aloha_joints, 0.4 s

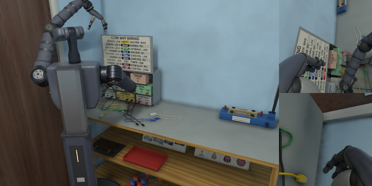R joints 55 19 -58 60 95 -58 -112, 647 -23 838, 52 28 -81, -48 88 0, 18, tips 15 24 125, 15 70 126, 6 43 74, -10 40 66, -21 39 60. L joints 143 -3 -85 42 -46 96 156, 423 -93 1450, 15 16 -97, -13 98 15, 96, tips 15 12 123, 21 -106 124, 4 -106 125, -13 -107 122, -28 -104 102. Torso joints 701. Base. Camera -1350 -373 1599, 94 -1 -35, -2 -100 -3
[2.493, -0.061, -1.488, 0.732, -0.811, 1.682, 2.724, 1.00, 0.015, 0.012, 0.123, 0.021, -0.106, 0.124, 0.004, -0.106, 0.125, -0.013, -0.107, 0.122, -0.028, -0.104, 0.102, 0.960, 0.332, -1.019, 1.048, 1.658, -1.004, -1.956, 0.18, 0.015, 0.024, 0.125, 0.015, 0.070, 0.126, 0.006, 0.043, 0.074, -0.010, 0.040, 0.066, -0.021, 0.039, 0.060, 0.701, 0.000, 0.000, 0.000]

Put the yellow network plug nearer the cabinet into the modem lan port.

[2.493, -0.061, -1.488, 0.732, -0.811, 1.682, 2.724, 1.00, 0.015, 0.012, 0.123, 0.021, -0.106, 0.124, 0.004, -0.106, 0.125, -0.013, -0.107, 0.122, -0.028, -0.104, 0.102, 0.952, 0.322, -1.014, 1.023, 1.662, -1.002, -1.982, 0.18, 0.015, 0.024, 0.125, 0.015, 0.069, 0.126, 0.006, 0.043, 0.074, -0.010, 0.040, 0.066, -0.021, 0.039, 0.060, 0.701, 0.000, 0.000, 0.000]
